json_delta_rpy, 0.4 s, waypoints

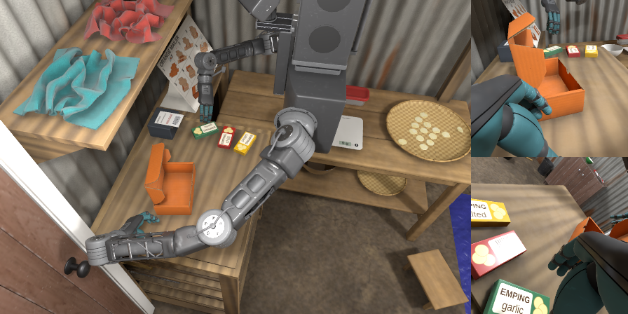R 418 -128 123, 17 4 -98, -31 95 -1, 86, tips 15 -4 125, 21 97 126, 4 96 125, -12 97 122. L 463 460 114, -48 -17 -86, -21 97 -8, 82, tips 15 2 124, 21 -94 126, 4 -96 125, -13 -96 121. Base. Camera 73 895 1216, 13 -59 -80, -98 -19 -2

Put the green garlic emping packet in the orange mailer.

{"right": {"position": {"x": 5.3, "y": 9.9, "z": -31.3}, "rotation": {"roll": -1.5, "pitch": -3.4, "yaw": 13.8}, "grip": 0.79, "thumb": {"thumb_x": 0.0, "thumb_y": 2.9, "thumb_z": 0.7}, "index": {"index_x": 0.0, "index_y": -2.2, "index_z": 0.1}, "middle": {"middle_x": 0.0, "middle_y": -2.0, "middle_z": 0.1}, "ring": {"ring_x": 0.0, "ring_y": -1.0, "ring_z": 0.0}}, "left": {"position": {"x": 0.1, "y": 0.0, "z": 0.1}, "grip": 0.64, "thumb": {"thumb_x": 0.2, "thumb_y": -9.6, "thumb_z": -0.4}, "index": {"index_x": 0.0, "index_y": 11.1, "index_z": -0.8}, "middle": {"middle_x": 0.0, "middle_y": 11.9, "middle_z": 0.0}, "ring": {"ring_x": 0.0, "ring_y": 12.0, "ring_z": 0.1}}, "base": {"forward": 0.0, "left": -0.1, "turn_left": 0.0}}
